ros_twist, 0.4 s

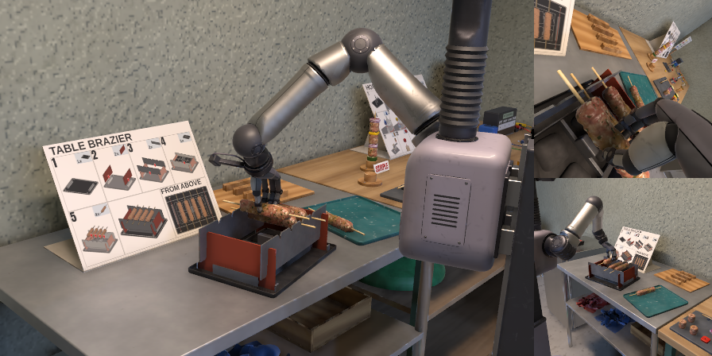R 483 -168 142, 0 0 -100, -2 -100 0, 19, tips 12 23 104, 17 55 105, 3 54 105, -11 52 102. Base. Camera -79 1080 641, 39 -87 -30, -91 -41 2

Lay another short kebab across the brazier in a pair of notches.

twist: {linear: {x: 0.002, y: 0.007, z: -0.020}, angular: {x: 0.00, y: 0.00, z: 0.00}}
gripper: {position: 0.005}
thumb: {thumb_x: 0.000, thumb_y: 0.000, thumb_z: 0.000}
index: {index_x: 0.000, index_y: 0.000, index_z: 0.000}
middle: {middle_x: 0.000, middle_y: 0.000, middle_z: 0.000}
ring: {ring_x: 0.000, ring_y: 0.000, ring_z: 0.000}
cmd_vel: {linear: {x: 0.000, y: 0.000}, angular: {z: 0.000}}
